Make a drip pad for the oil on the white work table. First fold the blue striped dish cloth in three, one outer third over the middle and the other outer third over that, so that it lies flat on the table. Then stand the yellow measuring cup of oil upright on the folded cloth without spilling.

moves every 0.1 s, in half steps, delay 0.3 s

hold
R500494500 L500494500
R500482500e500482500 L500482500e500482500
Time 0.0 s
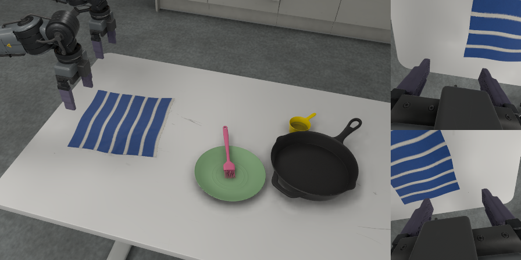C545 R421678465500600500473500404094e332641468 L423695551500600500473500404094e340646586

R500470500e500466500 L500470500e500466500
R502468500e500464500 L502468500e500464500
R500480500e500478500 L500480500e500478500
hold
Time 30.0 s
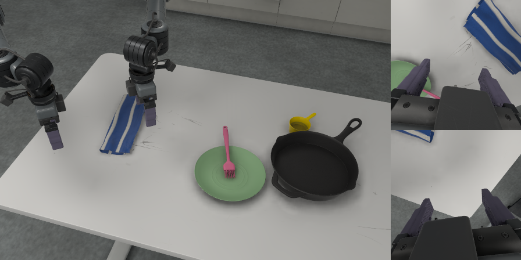C545 R406695442500600500536500407094e351637507 L467695465500600500463500593094e472636554

R500532500e502536502 L500532500e498536500
R500518500e502520502 L500518500e498520500
hold
hold
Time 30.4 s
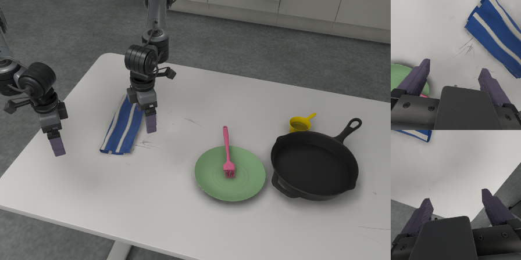C545 R406703442500600500536500407094e351645507 L467703465500600500463500593094e472645554

L520500504500492500500
L544500507500482500500
L569500513500480500500
L589500517500480500500
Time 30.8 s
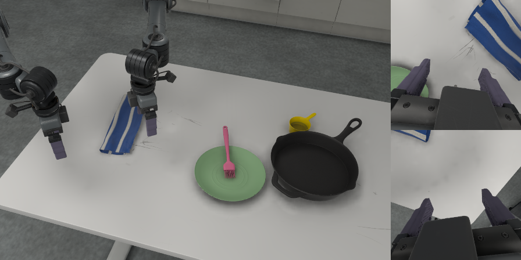C545 R406704442500600500536500407094e351646507 L469704465500600500461500592094e471645554

L599500518500480500500
L601500518500480498500
L601500518500480498500
L603500520500480498500
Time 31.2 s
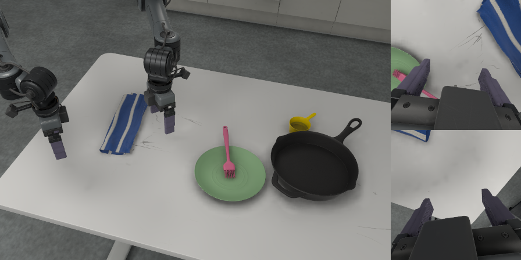C545 R406704442500600500536500407094e351646507 L487704469499600500447500585094e462644554

L603500520500480500500
L601498518500480500500
L601498516500480498500
L603498518500480498500
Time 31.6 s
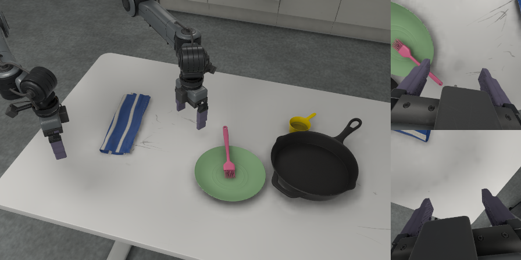C545 R406704442500600500536500407094e351646507 L506704473499600500436500577094e455646544

L603500518500480498500
L601500518500480498500
L603500518500480498500
L603500518500480498500
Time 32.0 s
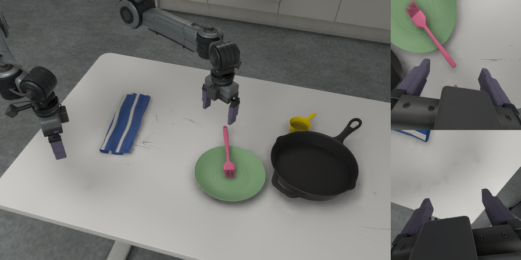C545 R406704442500600500536500407094e351646507 L531704478499600500424500565094e460648532

L601502518502480498500
L601508520502480500500
L599514520500480500500
L599518518500480498500
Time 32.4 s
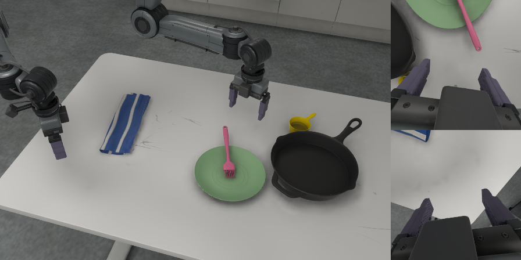C545 R406704442500600500536500407094e351646507 L551704482500600500416500554094e474650524

L597522519500480498500
L595526519500480498500
L589530517500480498500
L579530514500480498500
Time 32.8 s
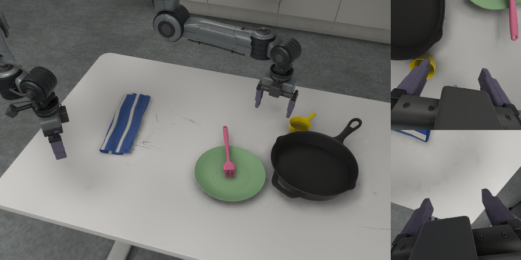C545 R406704442500600500536500407094e351646507 L573708487499600500409499540094e492648521

L557524510500480498500
L536516507500482500500
L516510503500488500500
hold
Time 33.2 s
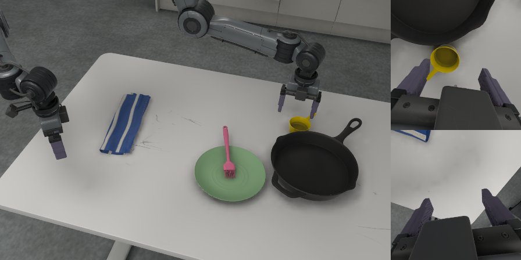C545 R406704442500600500536500407094e351646507 L591714491500600500403500525094e509643520

hold
hold
hold
L500514498
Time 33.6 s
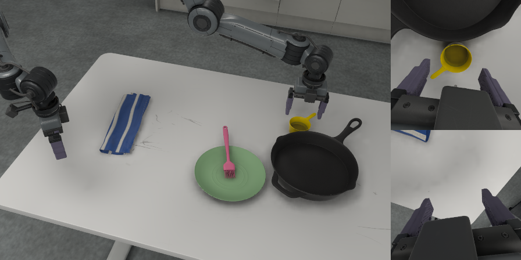C545 R406704442500600500536500407094e351646507 L595716491500600500402500518094e511642519

L500530496
L500544498
L500550498
L498548500
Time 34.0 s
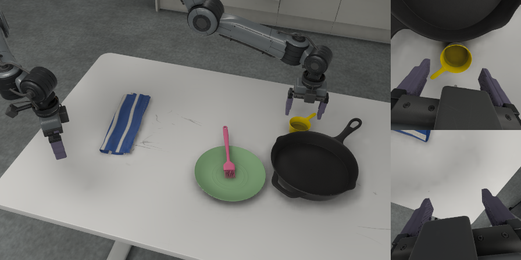C545 R406704442500600500536500407094e351646507 L594719491500600500402500518094e512641519

L500540500
L500528500
L500516500
L500508500
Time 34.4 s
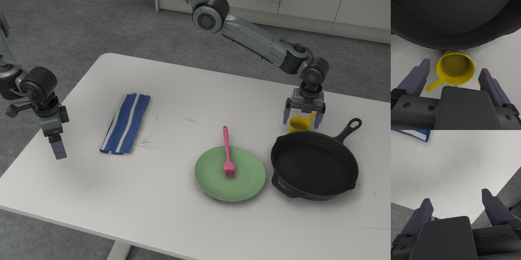C545 R406704442500600500536500407094e351646507 L594729491500600500402500518094e516639518

hold
hold
L500500500500500500497
hold
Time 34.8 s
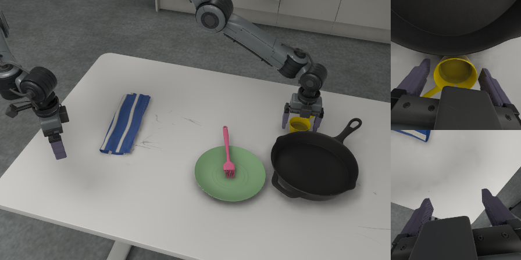C545 R406704442500600500536500407094e351646507 L594732491500600500402500518094e518638518

hold
hold
L500500500500500500497
hold
L500500500500500500497
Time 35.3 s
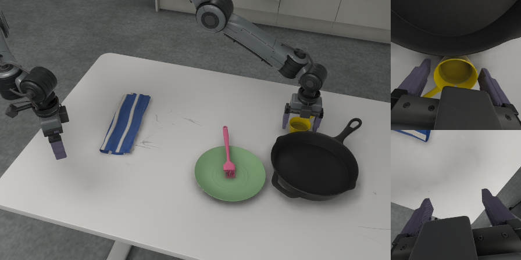C545 R406704442500600500536500407094e351646507 L594732491500600500402500518091e518638518

hold
L500500500500500500497
hold
L500500500500500500497
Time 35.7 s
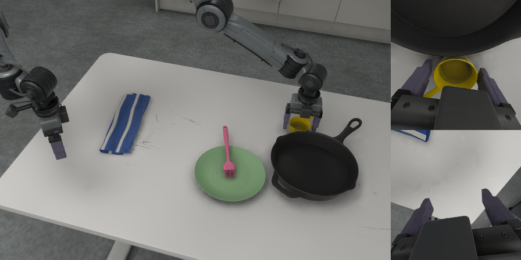C545 R406704442500600500536500407094e351646507 L594732491500600500402500518083e518638518

hold
L500500500500500500497
hold
L500500500500500500497
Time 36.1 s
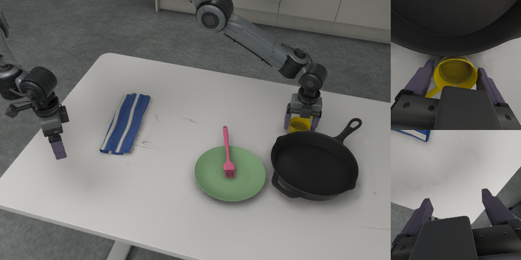C545 R406704442500600500536500407094e351646507 L594732491500600500402500518080e518638518

hold
L500500500500500500497
hold
hold
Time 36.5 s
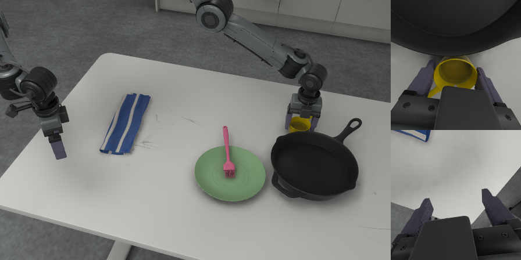C545 R406704442500600500536500407094e351646507 L594732491500600500402500518074e518638518

L500500500500500500497
hold
hold
hold
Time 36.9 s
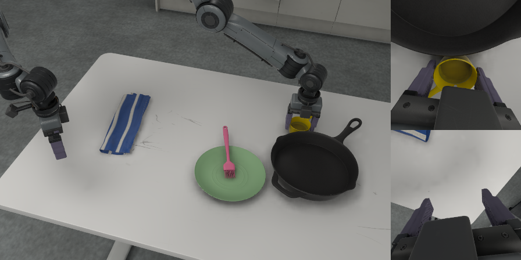C545 R406704442500600500536500407094e351646507 L594732491500600500402500518073e518638518

Le505498508
Le515494517
Le519490519
Le521488518
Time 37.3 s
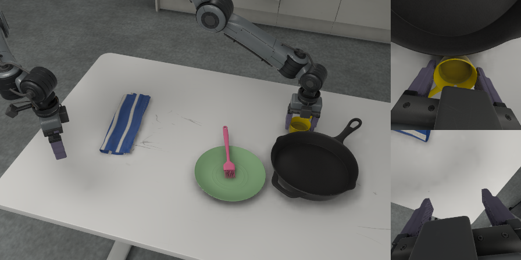C545 R406704441500600500536500407094e351646507 L594732491500600500402500518072e518638519

Le523486516
Le525484514
Le527482512
Le527480508
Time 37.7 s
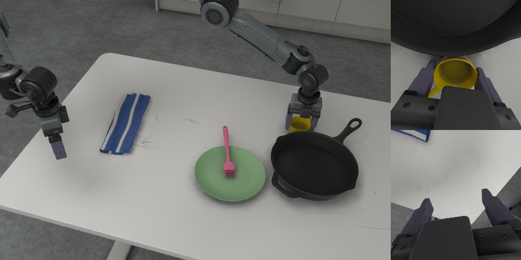C545 R406704442500600500536500407094e351646507 L594732491500600500402500518072e523636523

Le528478506
Le528478504
Le526478500
Le526476498
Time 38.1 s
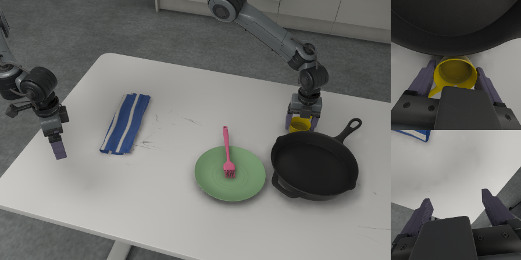C545 R406704442500600500536500407094e351646507 L594732491500600500402500518072e529631525

Le524476496
Le523478494
Le521478492
Le519478489
